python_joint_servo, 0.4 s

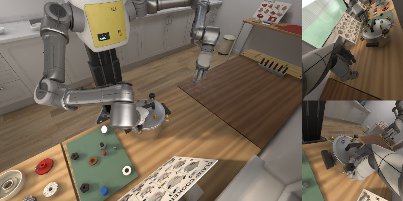R joints 50 34 -32 84 91 -97 -69, 634 -153 161, 0 0 -100, -45 89 0, 25, tips 15 30 134, 26 71 135, 7 71 135, -11 46 60. L joints 71 80 -83 118 90 -35 -2, 603 271 232, 0 0 -100, -57 82 0, 32, tips 15 -27 135, 26 -74 136, 7 -75 136, -11 -43 71. Torso joints 802. Base. Camera 956 -342 703, -55 44 -71, 61 79 2
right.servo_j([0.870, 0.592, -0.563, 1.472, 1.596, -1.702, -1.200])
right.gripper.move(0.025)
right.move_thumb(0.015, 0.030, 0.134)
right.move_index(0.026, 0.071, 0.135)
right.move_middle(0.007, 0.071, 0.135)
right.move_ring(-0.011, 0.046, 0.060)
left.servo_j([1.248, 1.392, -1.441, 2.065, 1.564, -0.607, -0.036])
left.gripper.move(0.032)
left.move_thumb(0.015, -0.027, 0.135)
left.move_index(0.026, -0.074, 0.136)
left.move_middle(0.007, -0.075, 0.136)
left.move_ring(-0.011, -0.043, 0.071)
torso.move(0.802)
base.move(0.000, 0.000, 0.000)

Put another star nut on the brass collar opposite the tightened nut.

right.servo_j([0.649, 0.642, -0.493, 1.818, 1.193, -1.384, -0.387])
right.gripper.move(0.010)
right.move_thumb(0.017, 0.058, 0.124)
right.move_index(0.024, 0.057, 0.131)
right.move_middle(0.007, 0.057, 0.129)
left.servo_j([1.249, 1.391, -1.440, 2.063, 1.568, -0.608, -0.039])
left.move_thumb(0.014, -0.027, 0.134)
left.move_middle(0.007, -0.075, 0.135)
